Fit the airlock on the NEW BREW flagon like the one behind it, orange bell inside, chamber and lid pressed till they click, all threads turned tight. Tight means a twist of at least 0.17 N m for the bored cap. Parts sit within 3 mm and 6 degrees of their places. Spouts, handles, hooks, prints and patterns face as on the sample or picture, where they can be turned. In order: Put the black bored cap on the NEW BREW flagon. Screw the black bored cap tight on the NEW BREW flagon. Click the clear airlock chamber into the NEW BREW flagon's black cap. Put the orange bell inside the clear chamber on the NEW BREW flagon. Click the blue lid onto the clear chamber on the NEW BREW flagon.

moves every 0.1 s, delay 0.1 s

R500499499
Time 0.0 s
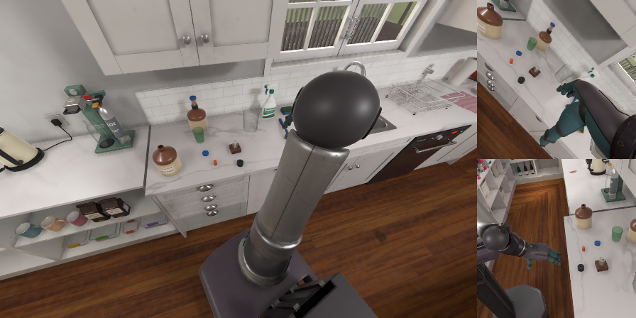C550 R559625384500600500450500586096t515488623i521606624m504606625r487607622l472604602e531538296

B505499500
B518495500
B532491500
R498502505 B541488499
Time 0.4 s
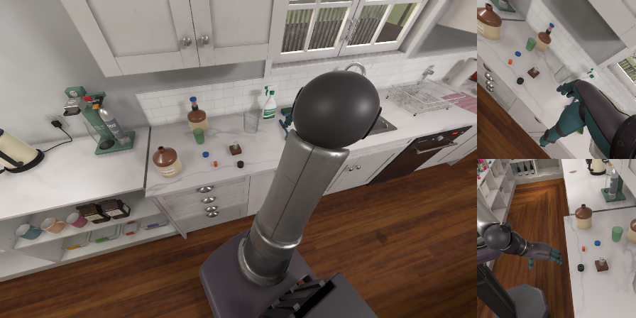C549 R559624385500600500450500586096t515488623i521606624m504606625r487607622l472604602e530538298

B542488499
B533491500
B516496500
hold
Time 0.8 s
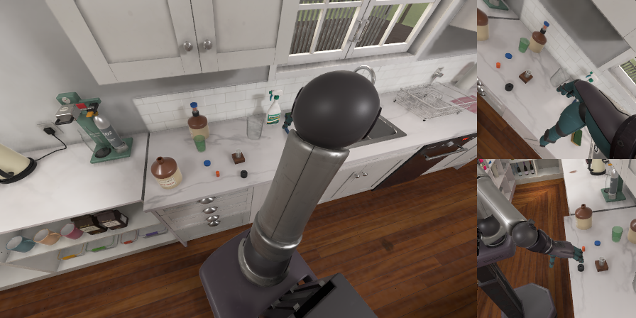C550 R559625383500600499449501586096t515488623i521606624m504606625r487607622l472604602e531538293

hold
hold
hold
hold
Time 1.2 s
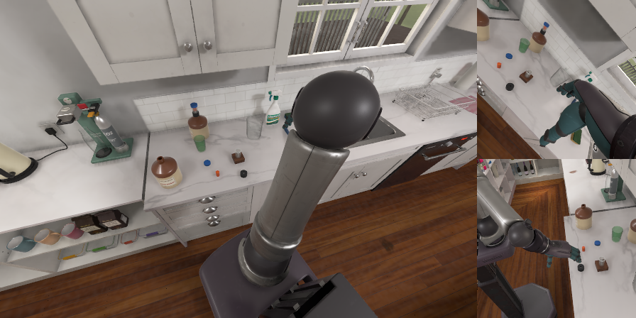C550 R559625384500600500450500586096t515488623i521606624m504606625r487607622l472604602e531538296

hold
hold
hold
hold
Rr500497501
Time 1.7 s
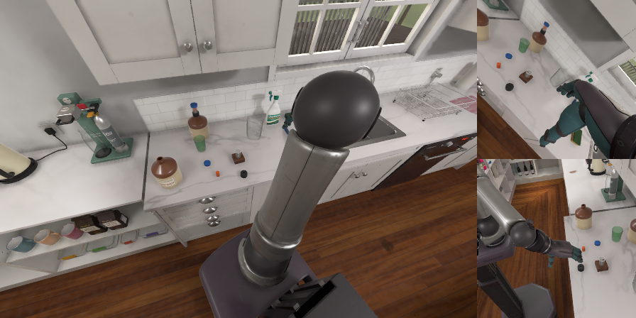C550 R559625384500600500450500586096t515488623i521606624m504606625r487607622l472604602e531538296

Ri501500500m501500500r500476499l501488505
Ri502500500m502500500r501442481l505457504
Ri502500500r502442455l507438480
Rr503465451l505453456
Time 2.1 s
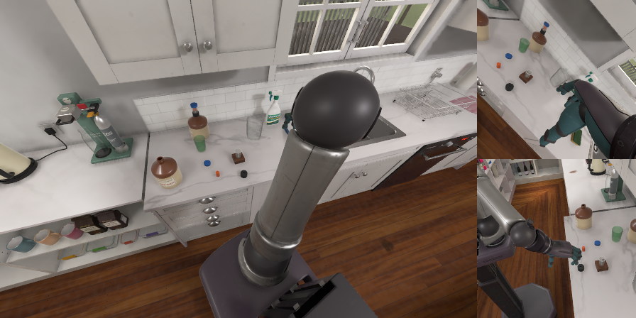C550 R559625384500600500450500586096t515488623i523605624m506606625r489548600l476557604e531538296

Rl502481459
Rl500499478
Rr500500495l501500494
R496501500t500508501i500489501m500492500r500501496l501501497
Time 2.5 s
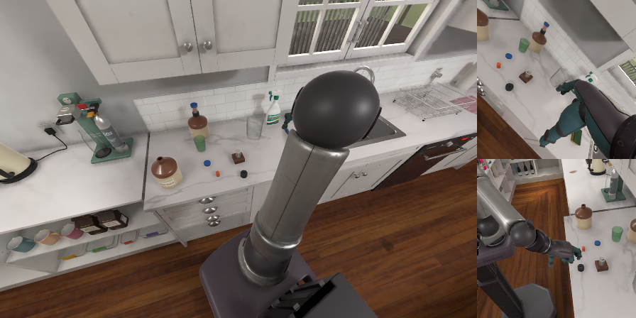C550 R559625384500600500450500586096t515488623i523605625m506606625r490539568l479538562e531538296

R486504501t500512501i500485501m500488500
R473510503t500514501i501487500m500488500
R460521505t500512500i501489500m500488500l500500499
R453532506500499500500t500511500i500495500m500488500
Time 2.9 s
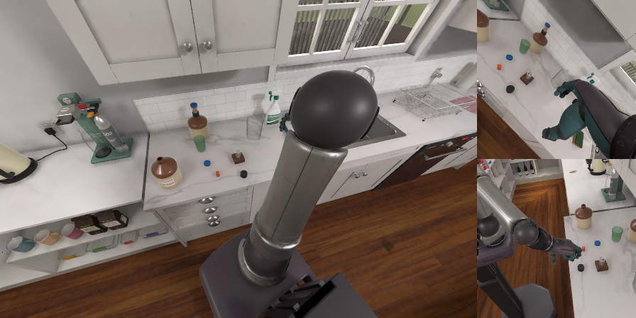C550 R551628386500600500450500586071t515503624i524588625m506591625r490540566l479539560e529537295

R452541507t500506500i500495500m501495500
R453546507t500501500i500499500
R456549506500499500500t500510500i500494500m500496500r500500498l500500499
R458551505t500502500i500499500m500498500r500500499l500499500
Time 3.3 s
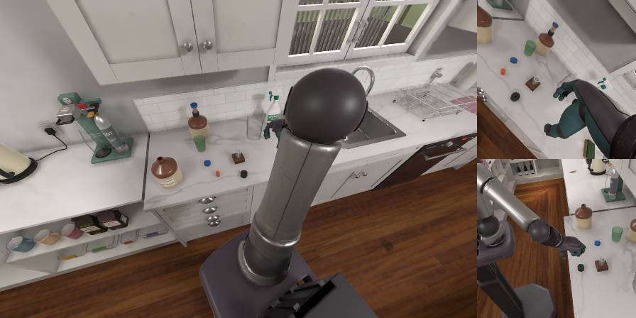C550 R535643388500600499449500586058t515511625i524583625m507585625r490540566l479539559e529539301

R461553504501499500500t500499500r500500501l500500501
R463555504t500496500r500500501l500500501
R465556504501499500500
R467558504
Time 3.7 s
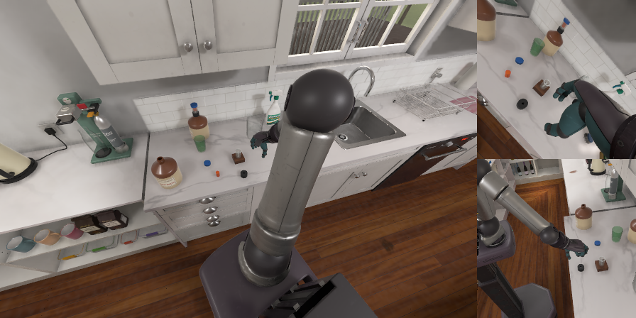C550 R522662391500600500448500585058t515510625i524583625m507584625r490540566l479539560e533544312

R469559504
R473557503500499500500
R479549501
R485538500
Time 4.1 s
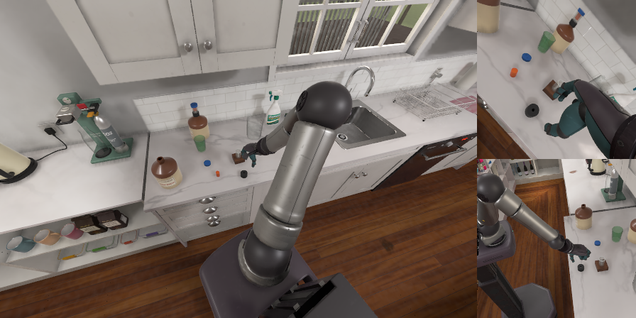C550 R512683392500600500447501585058t515510625i524583625m507584625r490540566l479539560e548558324

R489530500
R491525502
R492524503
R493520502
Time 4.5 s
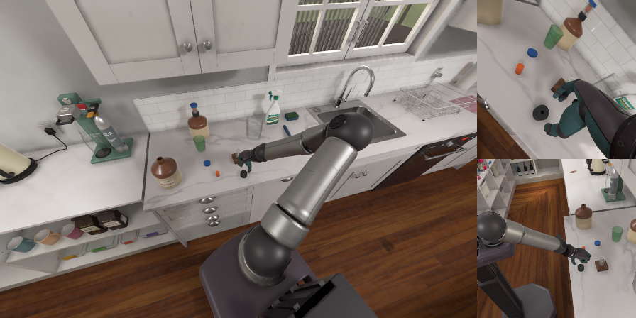C550 R509693392500600499447501585058t515510625i524583625m507584625r490540566l479539560e570578327

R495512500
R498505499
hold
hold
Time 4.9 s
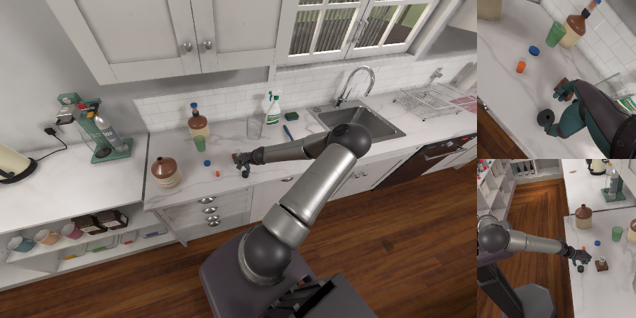C550 R508696393500600500447500585058t515510625i524583625m507584625r490540566l479539560e573584329

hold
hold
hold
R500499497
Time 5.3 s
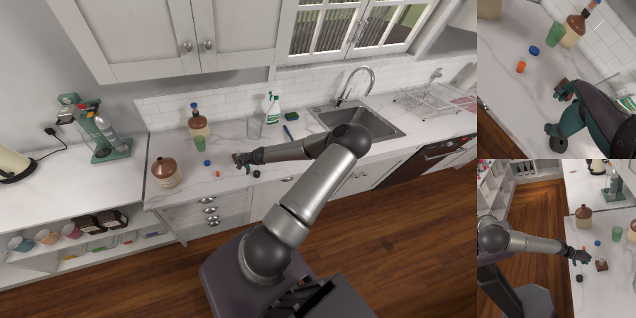C550 R508696393500600500447500585058t515510625i524583625m507584625r490540566l479539560e573584329

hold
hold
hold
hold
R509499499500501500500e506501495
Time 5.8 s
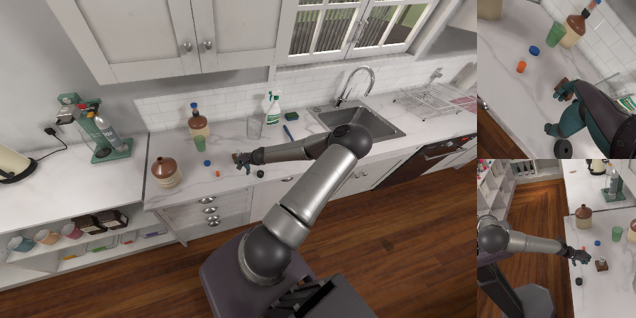C550 R508696392500600500447500585058t515510625i524583625m507584625r490540566l479539560e573584328

R519499499500504500500e511500489
R533498499500508500500
R543498499500510500500
R547498499501512500500
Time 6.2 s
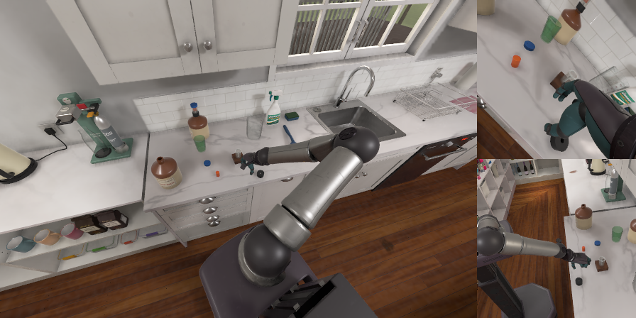C550 R517696392500600500453500588058t515510625i524583625m507584625r490540566l479539560e577583323

R546498499501511500500e517498477
R537498499500509500500e512498482
R527499499500506500500e506496489
R514499499e502497494
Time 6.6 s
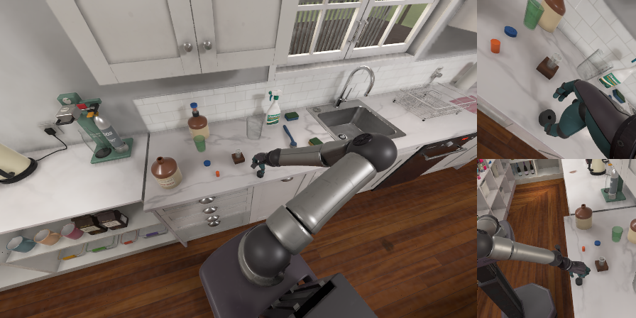C550 R531696392500600500463500593058t515510625i524583625m507584625r490540566l479539560e581582317

Re501499498
hold
hold
R500500499
hold
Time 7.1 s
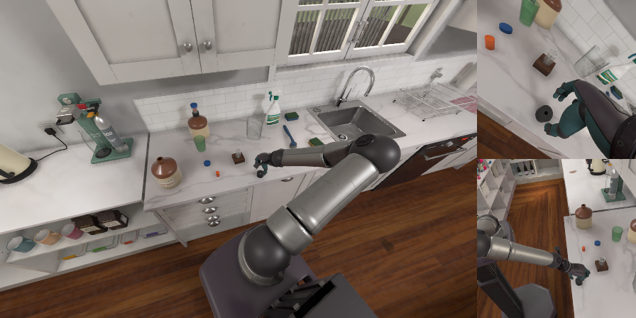C550 R532696392500600500464500593058t515510625i524583625m507584625r490540566l479539560e582582316

R500504499t500505500i500495500m500495500
R500513500
R500521500i500498500m500498500
R499526500500500499500t501512499i499495500m500495499r500500498l500500498
R499525499t500504500i500497500m500497500r500500499l500500499
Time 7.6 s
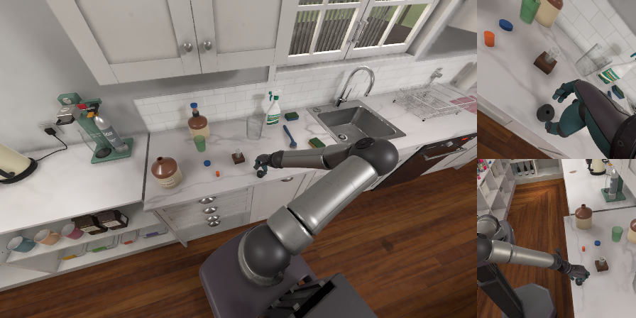C550 R533701393500600500464500593049t515515625i524579625m506580625r490540566l478539560e585590317

R499521499t500498500i500501500m500499500r500500501e511529501
R500514499t499503500i500495500m500496500r500500501l501500501e508521499
R500508499t500504500i500495500m500495500
Ri500495500m500495500
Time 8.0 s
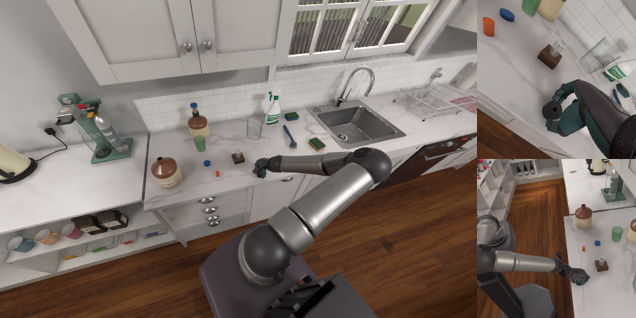C550 R532708393501600500464500593039t515520624i524574626m506575625r490540566l479539559e588597318

Rt500499500i500500499m500495500
Rt500506499i500497499m500498499
Rt501517496i499492499m500494498r500500498l500500498
Rt503528492i499487497m499490496r500500497
Rt503528492i498486497m499488496r500500497l501500497
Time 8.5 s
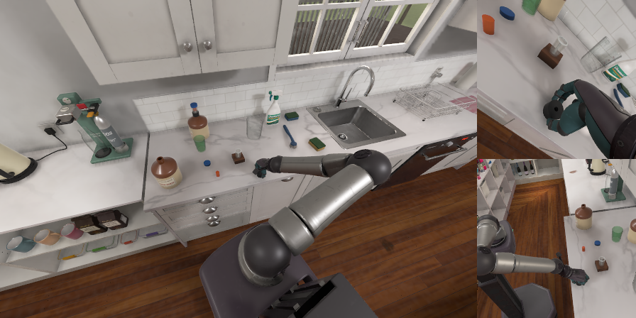C550 R532708393501600500464500593035t515522624i524572625m506572625r490540565l479539558e588598318

Rt503528492i498485497m500487496r500500497
Rr500500497l501500497
Rr500500497
Rr500500497l500500498
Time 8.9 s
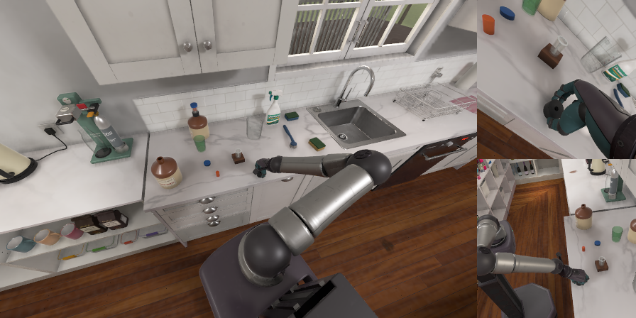C550 R532708393501600500464500593034t515523624i524572625m506571625r490540561l480539555e588598318

Rr500500497l500500498
hold
R499498499
R497488499500498500500i498485496r499501499l500501499
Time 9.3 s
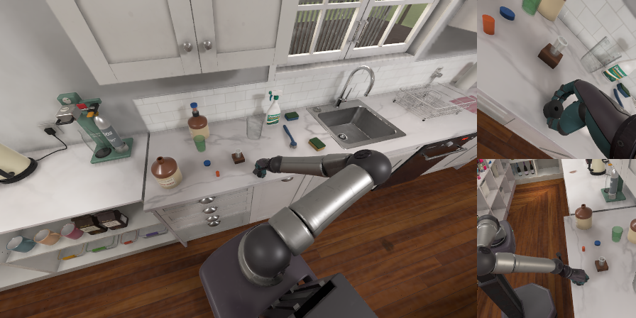C550 R532708393501600500464500593034t515523624i524572625m506571625r491539558l479539553e588597318

R494475499500495500500
R484461498500490500500
R472453497499486500500r500501499l500501499
R461450497500483500500
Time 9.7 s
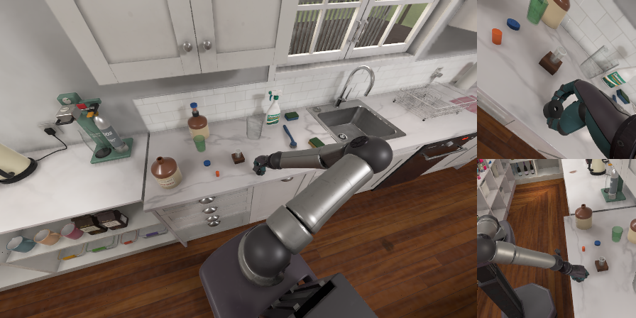C550 R528697392501600499455501589034t515523624i524572625m506571625r490540557l479540552e575579322

R453450498501482500500
R449453498501480500500r500502499l500501499
R447458496500478500500
R446463495499477500500
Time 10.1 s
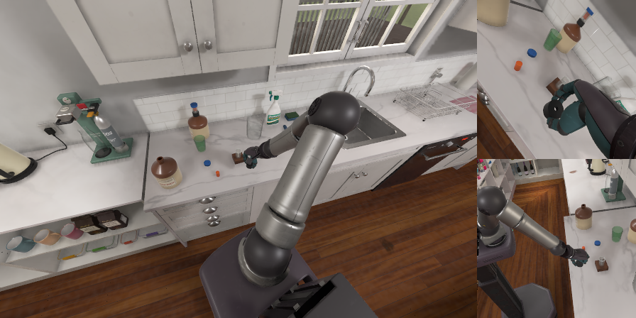C550 R511681392501600501435500576034t515523624i524572625m506571625r490542556l478542551e545557325

R446467495499477500500e448479495
R446470495499477500500
R447472495499477500500
R447474495500477500500
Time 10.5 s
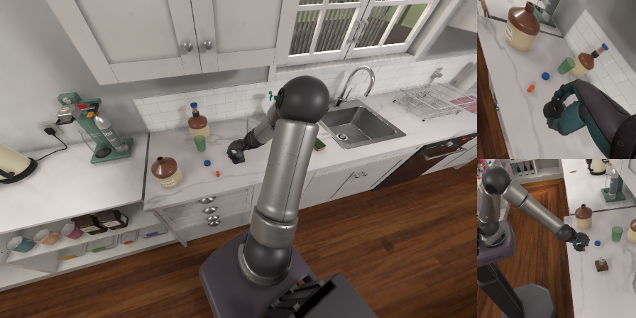C550 R493671391501600500417501556034t515523624i524572625m506571625r490543556l478542551e529551323

R448475495500477500500
R447476496500477500500
R447477496500477500500
R447479496500477501500
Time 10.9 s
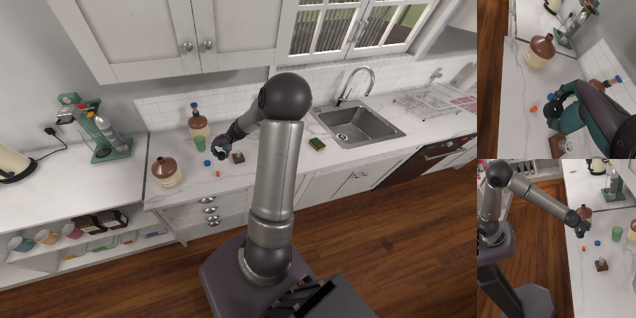C550 R474662390501600500405501531034t515523624i524572625m506571625r490543556l478542551e521550323

R447480496500477501500
R446480496500477500500
R445481496499477500500
R443481495499477500500
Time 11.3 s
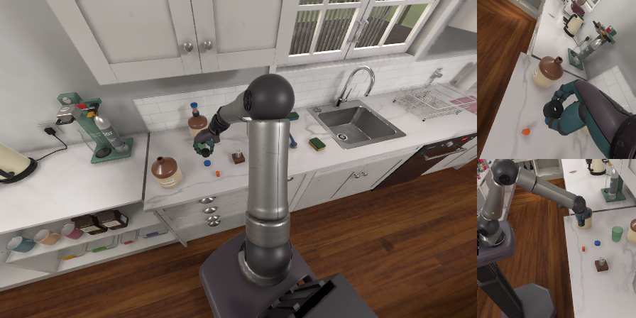C550 R455656389501600500400501503034t515523624i524572625m506571625r490543556l478542551e513552327

R441482495500477501500
R439483495500477501500e467518515
R437484495500478501500
R436485495500478500500
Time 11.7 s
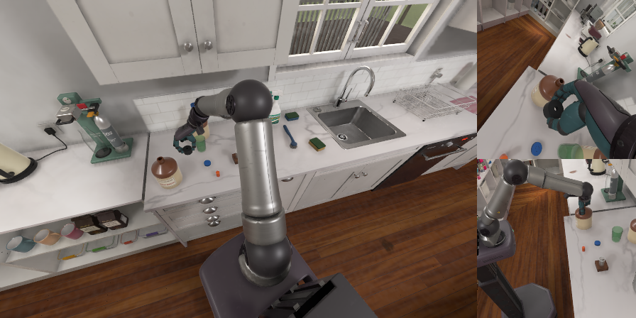C550 R434650387501600500403500476034t515523624i524572625m506571625r490543556l478542551e503558332

R435487495500480500500
R437489495500481500500
R440491496500484500500
R451494496500487501500
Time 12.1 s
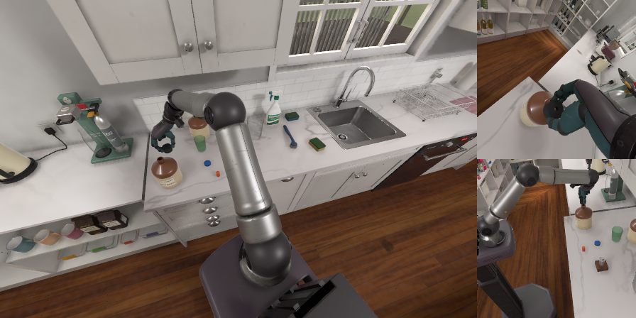C550 R412646386501600500411501454034t515523624i524572625m506571625r490543556l478542551e489570337

R464497497500491501500
R481498498
hold
hold
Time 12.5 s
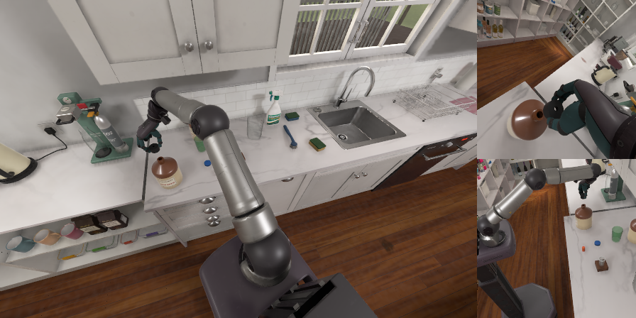C550 R403646386501600500415500447034t515523624i524572625m506571625r490543556l478542551e482577339

R501499499
hold
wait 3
R503499500
hold
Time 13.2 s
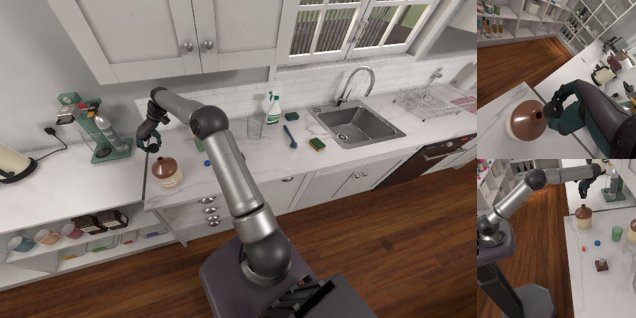C550 R403646386500600500415500447034t515523624i524572625m506571625r490543556l478542551e482577339

hold
R502498500
hold
hold
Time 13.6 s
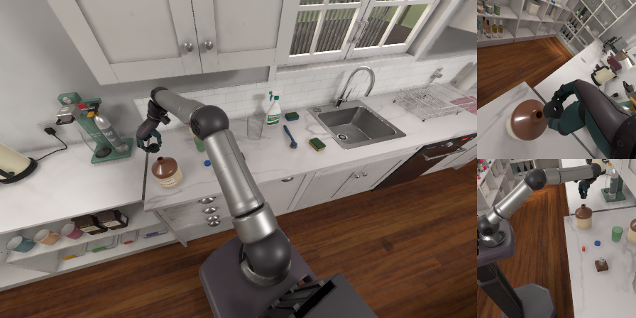C550 R403645386500600500415500447034t515523624i524572625m506571625r490543556l478542551e482577339

hold
R503510498
R503521497
R503532497
R503536499501500500500
